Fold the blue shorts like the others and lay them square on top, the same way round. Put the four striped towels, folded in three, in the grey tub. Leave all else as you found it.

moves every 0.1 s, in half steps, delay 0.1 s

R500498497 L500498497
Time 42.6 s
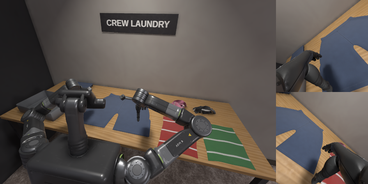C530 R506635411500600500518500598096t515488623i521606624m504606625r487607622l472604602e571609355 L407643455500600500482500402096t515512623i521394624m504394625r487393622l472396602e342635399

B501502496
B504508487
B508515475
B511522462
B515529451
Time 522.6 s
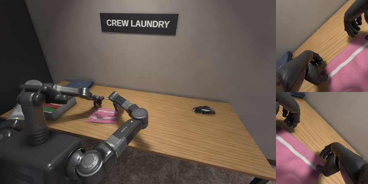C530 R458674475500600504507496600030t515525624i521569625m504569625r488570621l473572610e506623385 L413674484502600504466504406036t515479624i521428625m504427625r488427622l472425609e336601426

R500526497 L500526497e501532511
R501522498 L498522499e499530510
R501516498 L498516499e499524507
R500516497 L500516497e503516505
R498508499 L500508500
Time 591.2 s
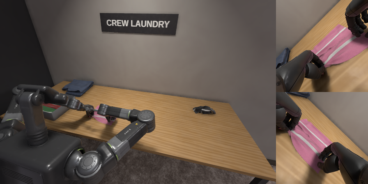C530 R448677441501600505514495599011t515534625i521560626m504560626r487560622l473562609e514620377 L405680456502600504459505409000t517452621i517439626m504448624r487450622l473448609e318609423

R495494493t500499500i500501500m500500499r500500499l500501500
R498496493503500500500t500495500i500506500m500505500r500505500l500506500
R497498495503500500500t500499500i500501500m500501500r500501500l500501500
R498502496t500494500i500506500m500506500r500506500l500506500
R498506496t500491500i500509500m500509500r500509500l500509500
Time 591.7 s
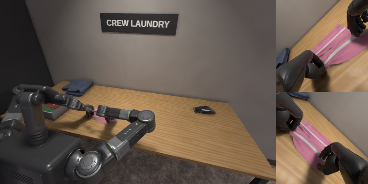C530 R447676440501600509514491599021t515529625i521565626m504565625r487565622l472567609e515620377 L405680456502600504459505409000t517452621i517439626m504448624r487450622l473448609e318609423

R500512497i500508500r500508500l500508500
R498518499
R500518500
R500514500
hold
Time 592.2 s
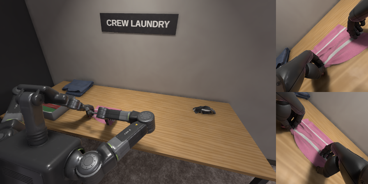C530 R446680440501600509514491599038t514520625i521573626m504573625r487574622l472576609e514622378 L405680456502600504459505409000t517452621i517439626m504448624r487450622l473448609e318609423

hold
Rt501500500
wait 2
Rt501502500i500499500r500498500l500498500
R502506501503500500500t501507499i500496499m500498499r500496500l500496500
R502506504504500498500t502516497i500491498m500496499
R502506504504502498500t502522495i500490498m500495499r500496500l500496500
R502506504504502498500t503527492i499487497m500493499r500496500l500496500
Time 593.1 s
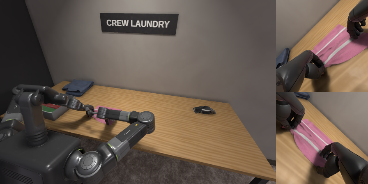C530 R447680440501600509514491599031t515524624i521569625m504572625r487571622l472572609e514623378 L405680456502600504459505409000t517452621i517439626m504448624r487450622l473448609e318609423

R500500503506500500500t502520493i499489497m500492498r500495500l500495500
R500496503506500500500t502517493i499489497m500491498r500494500l500495500
R500498503506500500500t501511495i500490497r500495500l500495500
R500498503i500489497m500495499r500495500l500495500
R502498501504500498500t501509497i500490497m501497500r500496500l501496500
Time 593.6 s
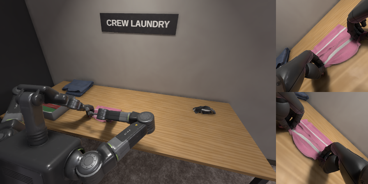C530 R447681442502599513514487598000t517546619i520560623m504561623r487563622l472565609e514624378 L405680456502600504459505409000t517452621i517439626m504448624r487450622l473448609e318609423

Rt500505498i500491498r500496500l501497500
Rt499502500i500493499m500499501l500497500
Rt499499501i500495499r500498500
Rt499497502i500497500m500500501r500498500l500498500
Rt499496502r500498500l500498500
